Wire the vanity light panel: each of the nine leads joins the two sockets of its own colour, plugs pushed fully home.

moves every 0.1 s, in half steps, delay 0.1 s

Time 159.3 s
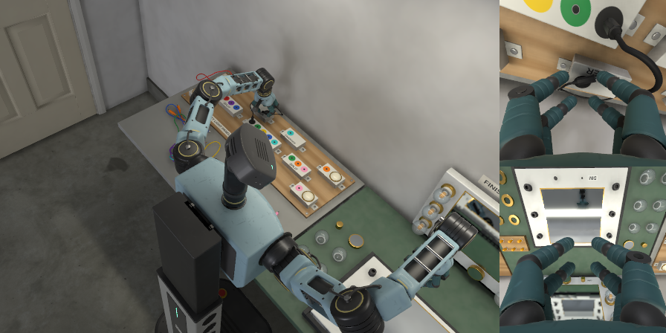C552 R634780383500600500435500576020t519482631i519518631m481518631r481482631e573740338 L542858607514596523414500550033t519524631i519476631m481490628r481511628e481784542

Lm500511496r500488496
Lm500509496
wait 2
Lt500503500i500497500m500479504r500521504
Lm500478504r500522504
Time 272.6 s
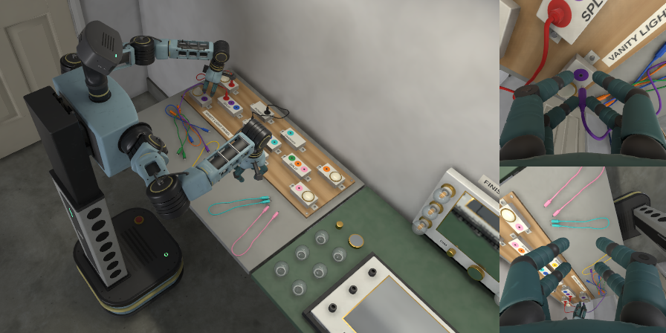C552 R520802476496599513404500472031t519476631i519524631m481524631r481476631e464756419 L480852625479598504483500402021t519519631i519482631m481488629r481511629e416794612

L496498494500536500500
L496502494500536506500
L494504496502534510500
L496506496504530510500
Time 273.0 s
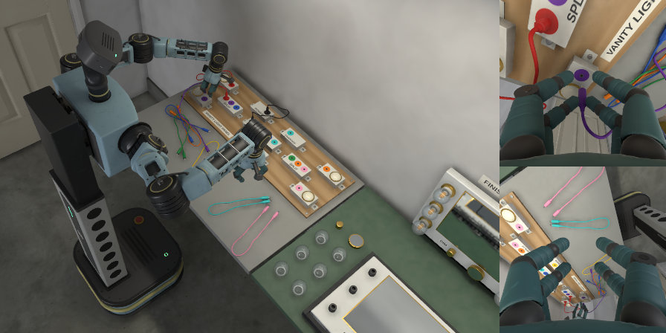C552 R520802476496599513404500472031t519476631i519524631m481524631r481476631e464755419 L480852624479598508462500408021t519519631i519482631m481488629r481511629e414793614

L496506496506524510500
L496504498504516508500
L496502500504510506500
L496500500
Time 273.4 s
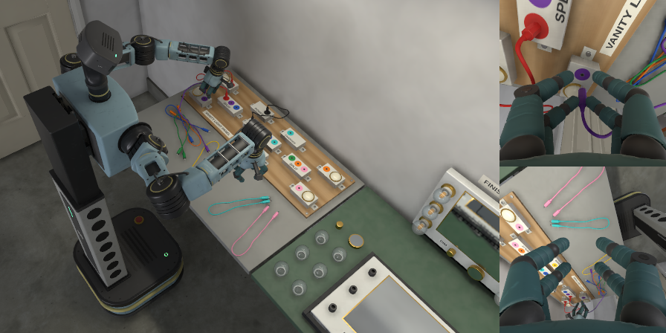C552 R520802476496599513404500472031t519476631i519524631m481524631r481476631e464755419 L480853624475596514450500414021t519519631i519482631m481488629r481511629e416793612

L496500500
hold
hold
L500508498
L502516496
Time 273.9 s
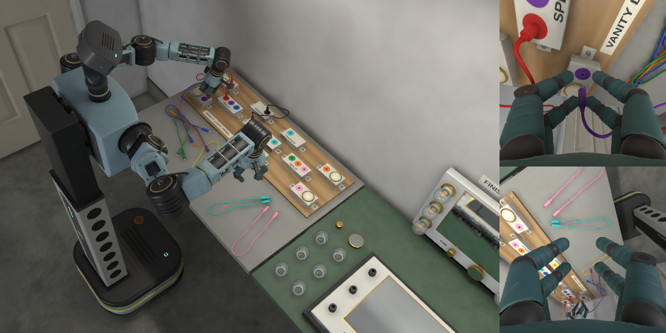C552 R520802476496599513404500472031t519476631i519524631m481524631r481476631e464755419 L479853624475596515448500414021t519519631i519482631m481488629r481511629e417793611

L504524494
L502526494
L500522498
L496518500
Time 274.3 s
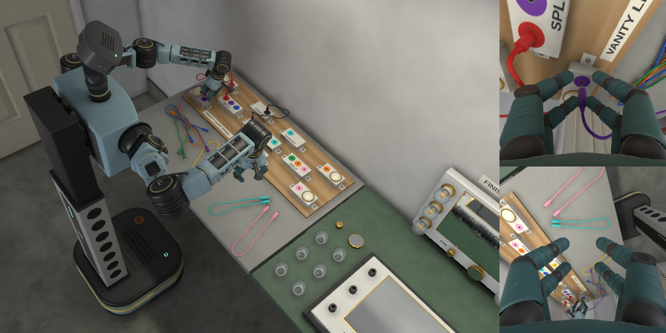C552 R520802476496599513404500472031t519476631i519524631m481524631r481476631e464755419 L481858623475596515449500414021t519519631i519482631m481488629r481511629e418796609

L494512502
L492508502
L490506504
L490506504
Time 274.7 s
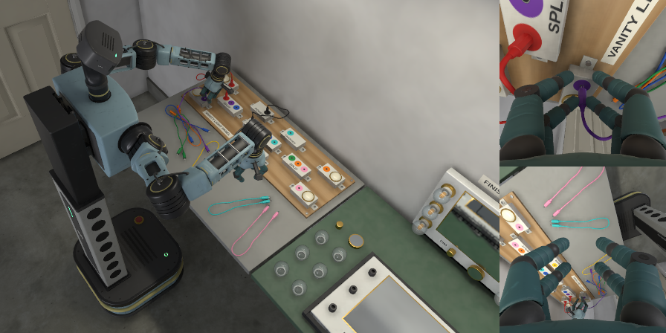C552 R520802476496599513404500472031t519476631i519524631m481524631r481476631e464755419 L480860623475596515449500414021t519519631i519482631m481488629r481511629e418797609

L494506502
L498506500
L500510500
L498514500
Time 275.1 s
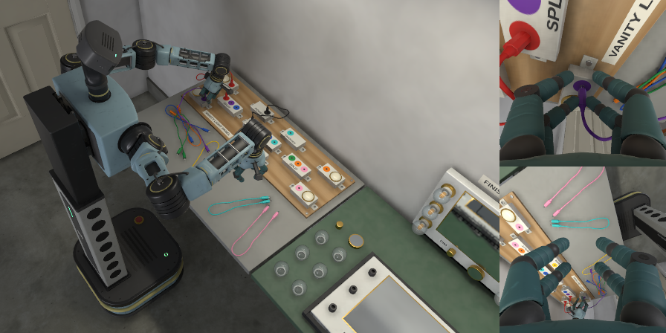C552 R520802476496599513404500472031t519476631i519524631m481524631r481476631e464755419 L480861624475596515449500414021t519519631i519482631m481488629r481511629e417797610

hold
hold
L496508502
hold
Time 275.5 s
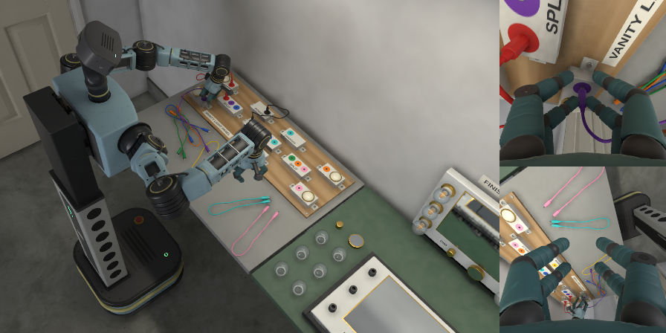C552 R520802476496599513404500472031t519476631i519524631m481524631r481476631e465755419 L480862624475595516448500414021t519519631i519482631m481489629r481511629e418797609

R498498502
L496506500m500512495r500487495
L496502500m500504498r500496498
L498496498500500500500t500501500i500499500m500499500r500501500
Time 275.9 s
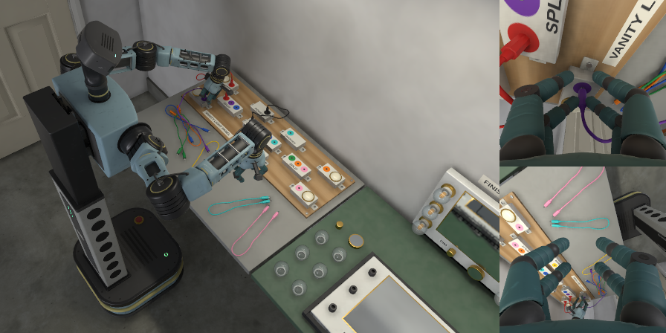C552 R520802476496599513404500472031t519476631i519524631m481524631r481476631e465755419 L480862624474595516448500414021t519519631i519482631m481488629r481511629e418797609

Lt500504500i500496500m500497500r500503500
L498496500t500502500i500497500
L496490500
L494484502r500501500
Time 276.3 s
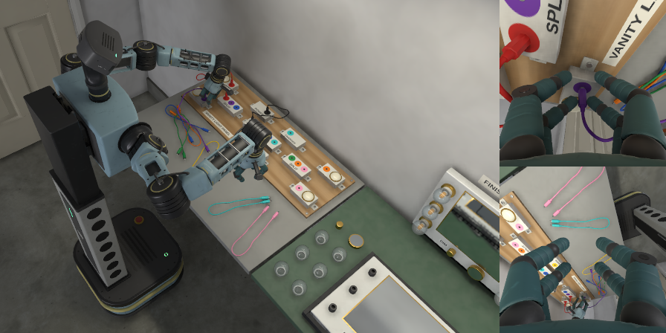C552 R520802476496599513404500472031t519476631i519524631m481524631r481476631e465755419 L480861624474595516448500414027t519522631i519479631m481485629r481514629e418797609

L494482502498500498500m500497500r500503500
L494482502m500496501r500505501
L494488502m500495501r500505501
Lr500505502
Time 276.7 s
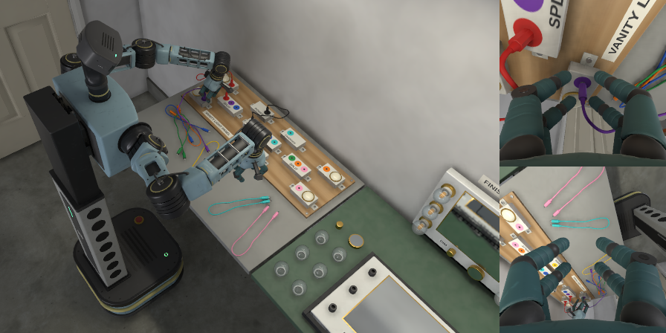C552 R520802476496599513404500472031t519476631i519524631m481524631r481476631e464755419 L479858624475596515448500414027t519521631i519479631m481482630r481518630e417796611

Lm500497501r500503501
Lr500502501
hold
Lm500509501r500492500
Lm500517495r500483494
Lm500517494r500482494
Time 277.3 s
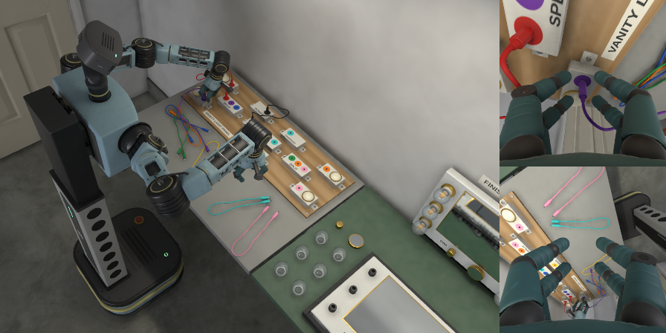C552 R520802476496599513404500472031t519476631i519524631m481524631r481476631e464755419 L479858624475596515448500414027t519521631i519479631m481483631r481517631e417796611

Lm500517493r500483493
Lm500516492r500484492
Lm500516491r500484491
Lm500516491
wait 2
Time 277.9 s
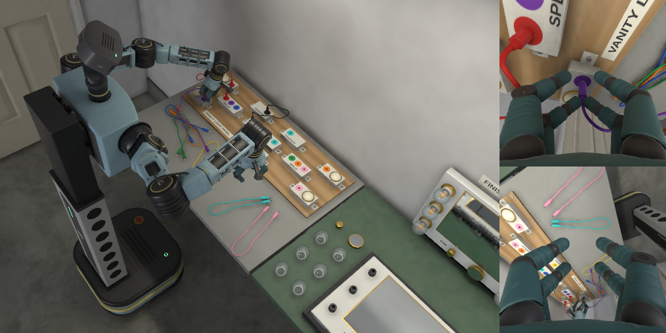C552 R520802476496599513404500472031t519476631i519524631m481524631r481476631e464755419 L479858624475596515448500414027t519521631i519479631m481492628r481509628e417796611

hold
L498500500
L498502500
L498510500
L496516500
L496524500
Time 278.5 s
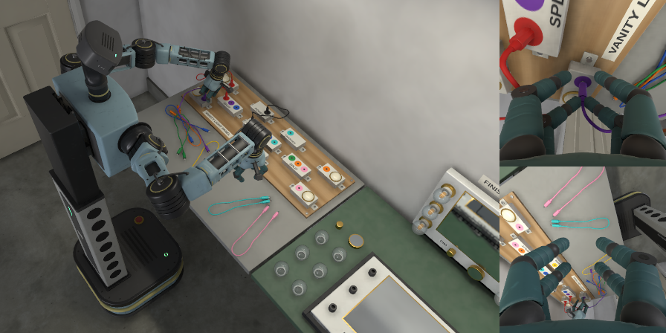C552 R520802476496599513404500472031t519476631i519524631m481524631r481476631e464755419 L479859624475596515448500414027t519521631i519479631m481492628r481509628e417796610

L496528502
L496532502
L496534504
L496534504
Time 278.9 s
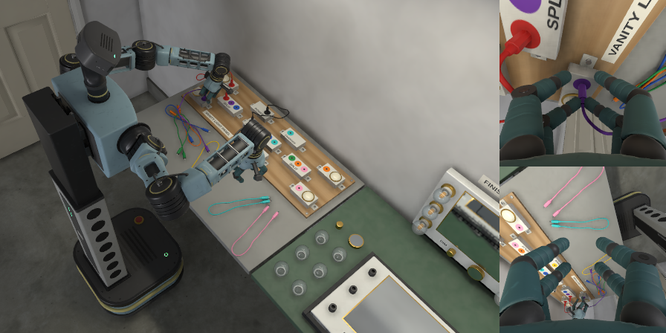C552 R519802476496599513404500472031t519476631i519524631m481524631r481476631e465755419 L479860624474595516448501414027t519521631i519479631m481492626r481508626e418797609

L496534504
hold
hold
hold
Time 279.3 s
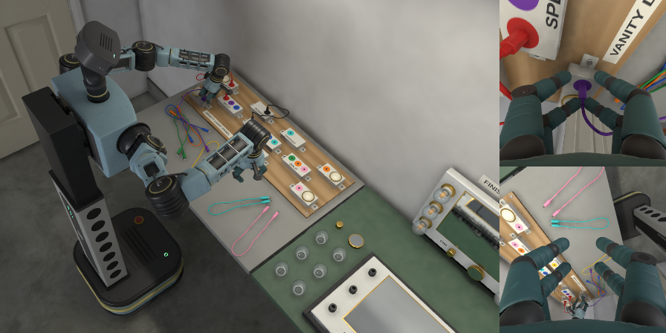C552 R519801476496599513404500472031t519476631i519524631m481524631r481476631e465755419 L479861624474595516449501414027t519521631i519479631m481492626r481508626e418798608

hold
L498512500
L500500500
L500490500
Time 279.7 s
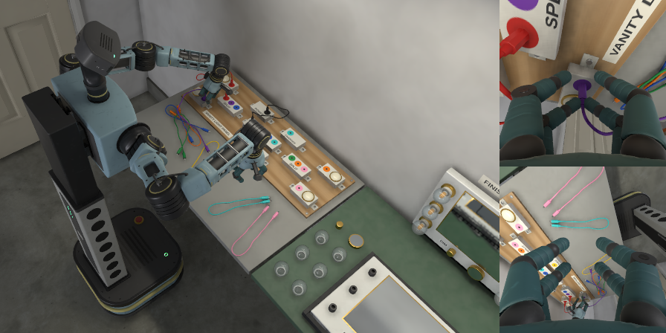C552 R519802476496599513404500472031t519476631i519524631m481524631r481476631e465756419 L479861624474595516448500414027t519521631i519479631m481492626r481509626e418798609

L500482500
L498484498e496486508
hold
Lr500483491
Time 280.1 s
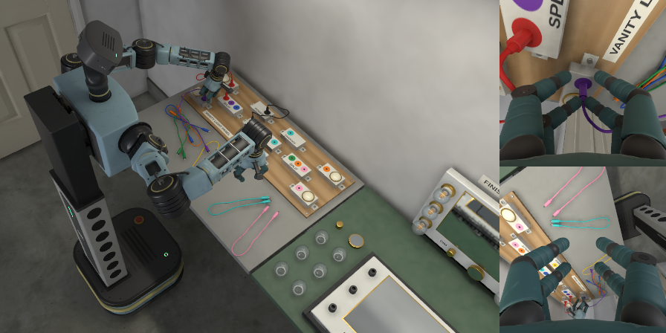C552 R520802477496599513404500472031t519476631i519524631m481524631r481476631e465756419 L479860624475596515448500414027t519521631i519479631m481492628r481509628e417797610

hold
hold
Lt500502500i500498500m500494501r500506501
L498494498m500480503r500519503
Lm500478503r500522503
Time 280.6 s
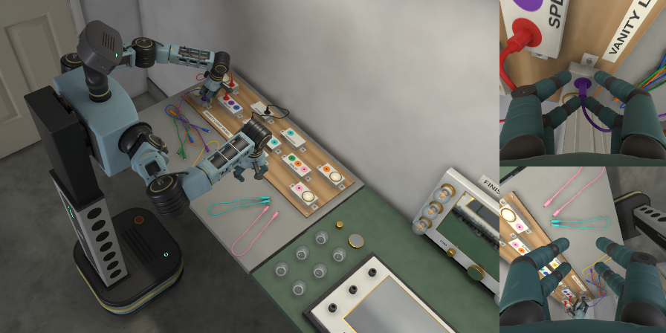C552 R520801476496599513404500472031t519476631i519524631m481524631r481476631e464756419 L479859624475596515448500414027t519522631i519478631m481491628r481509628e417796611

L496500500m500485503r500515503
L496492502m500497501r500503501
L496476502r500497500
L498446500m500503500
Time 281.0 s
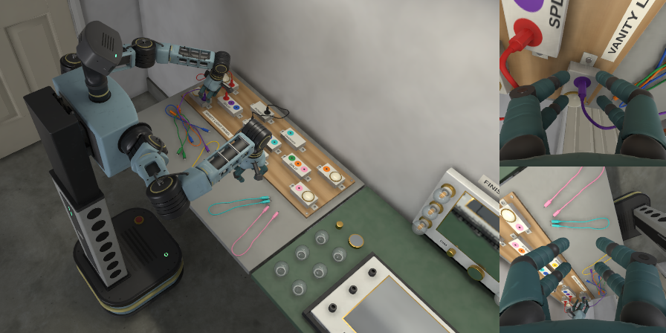C552 R520802476496599513404500472031t519476631i519524631m481524631r481476631e464756419 L479858624475596515448500414030t519523631i519477631m481473632r481527632e417795611

L498420496498502496500
L504400488492506488500
L510394480488510480500
L516408474482514474500
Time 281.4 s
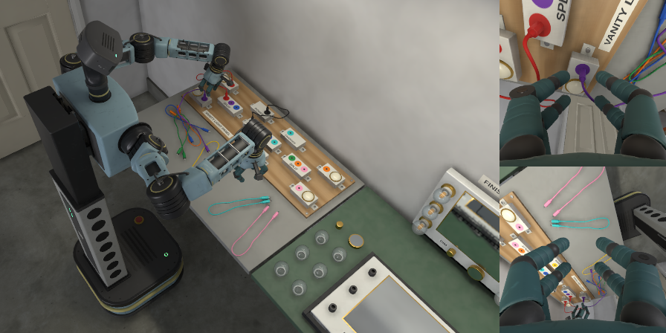C552 R520802476496599513404500472031t519476631i519524631m481524631r481476631e464756419 L480844623479597513447500415030t519523631i519477631m481476632r481524631e414789615

L522430470478516470500
L524452466476516468500e474490524
L524468466474516468500
L522478466474518468500
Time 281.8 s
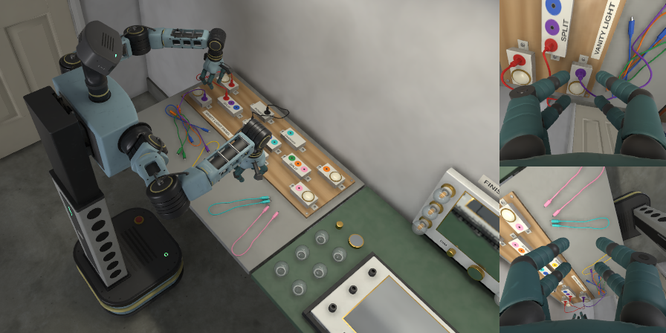C552 R520802476496599513404500472031t519476631i519524631m481524631r481476631e465756419 L484833618495600504440500420030t519523631i519477631m481476632r481524631e411787619

L520484466472518468500
L516486462470518468500
L510490460470516468500
L504494458470516468500
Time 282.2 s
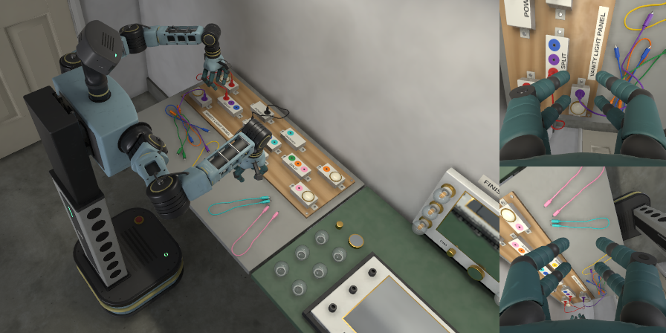C552 R520802476496599513404500472031t519476631i519524631m481524631r481476631e464755419 L489830611513598487432500427030t519523631i519477631m481476632r481524631e406789622

L499498456468516470500
L493502452468516470500
L489506450466514472500
L483510448466514472500
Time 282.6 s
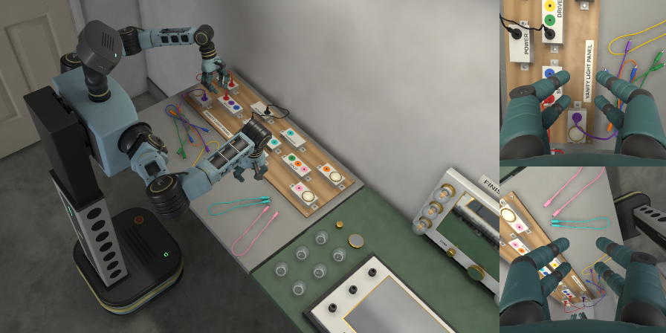C552 R520802476496599513404500472031t519476631i519524631m481524631r481476631e464755419 L490829603528590468425500434030t519523631i519477631m481476632r481524631e399796625

L477512444466514472500e452548511
L473516442466514472500
L471518440464514474500
L471520440462514474500
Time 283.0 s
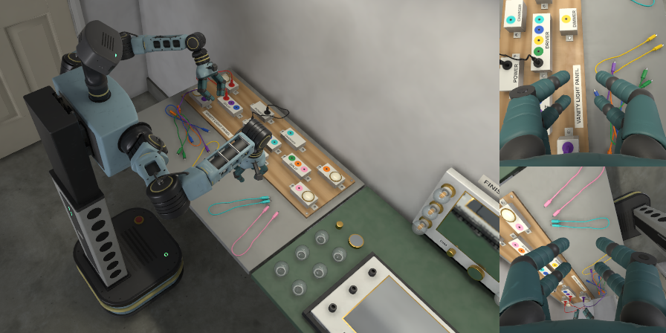C552 R520802476496599513404500472031t519476631i519524631m481524631r481476631e465756419 L487831592540574446419500441030t519523631i519477631m481476632r481524631e389807627

L471520440462512476500
L471524442462512476500
L471530442462512478500
L473546440464514478500
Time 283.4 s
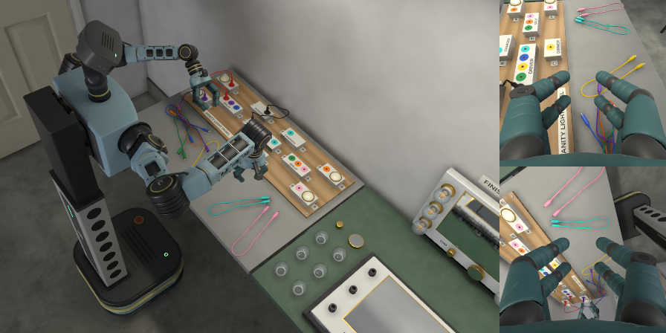C552 R520802476496599513404500472031t519476631i519524631m481524631r481476631e465756419 L483834583544557431416500446030t519523631i519477631m481476632r481524631e383815626

L475562442464514478500
L479580452472510482500
L484592466480506488500
L488588480
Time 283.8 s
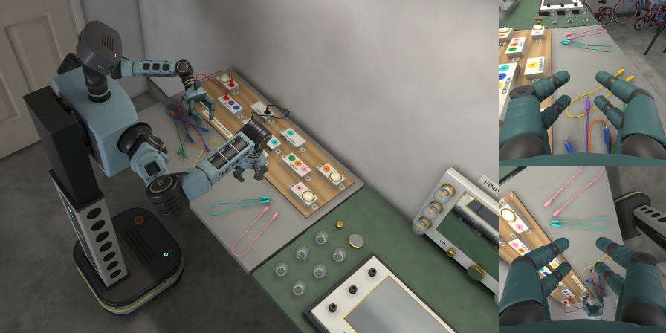C552 R520802476496599513404500472031t519476631i519524631m481524631r481476631e465756419 L479846572544534417411500454030t519523631i519477631m481476632r481524631e378829617

L492576490496502498500
L496554496
L498536498
L498518500
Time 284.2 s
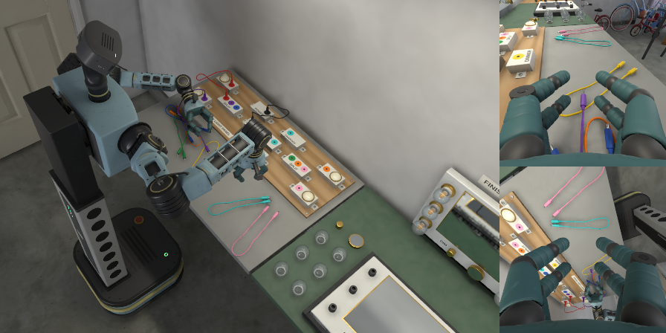C552 R520802476496599513404500472031t519476631i519524631m481524631r481476631e465756419 L478857570543530415411500455030t519523631i519477631m481476632r481524631e378833614

hold
hold
hold
L500506494t500501500i500499500
L504516484500502500500
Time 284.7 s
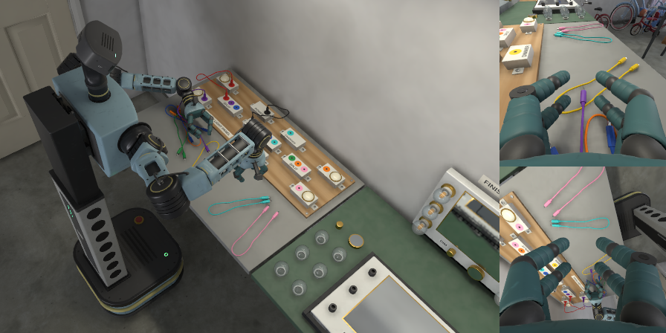C552 R520802476496599513404500472031t519476631i519524631m481524631r481476631e465756419 L478860570543531415411500455030t519523631i519477631m481476632r481524631e378833613

L508530474
L512538468500504500500
L510542472502504502500
L508540476
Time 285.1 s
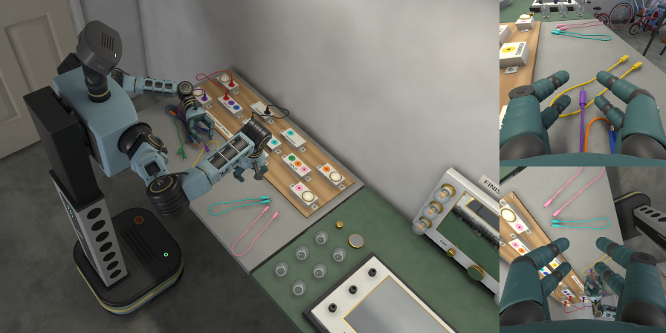C552 R520802476496599513404500472031t519476631i519524631m481524631r481476631e465756419 L479864566542531415410500456032t519524631i519476631m481476632r481524631e381835610

L506532484e516502490
L502524490
hold
L498504500
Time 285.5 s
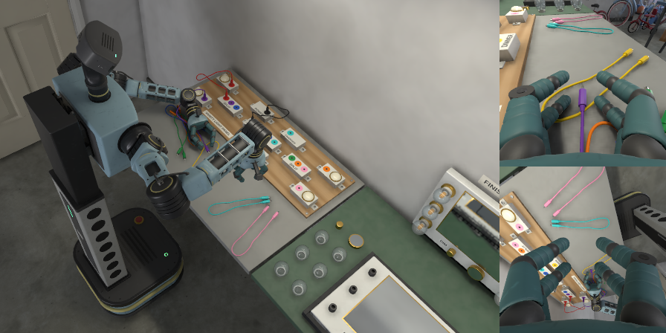C552 R520802476496599513404500472031t519476631i519524631m481524631r481476631e465755419 L481870563540532414410500457032t519524631i519476631m481476632r481524631e384836608

hold
Lr500501500
hold
Lm500507500r500492500
Lm500500499r500483495
Lm500511500r500483495
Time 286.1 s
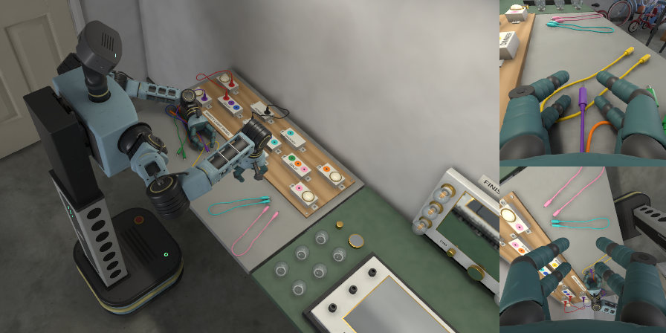C552 R520802476496599513404500472031t519476631i519524631m481524631r481476631e465755419 L481871563541532414410500457032t519524631i519476631m481477632r481524631e384836608

Lm500518494r500483494
Lr500486495
Lr500487495
Lr500485494
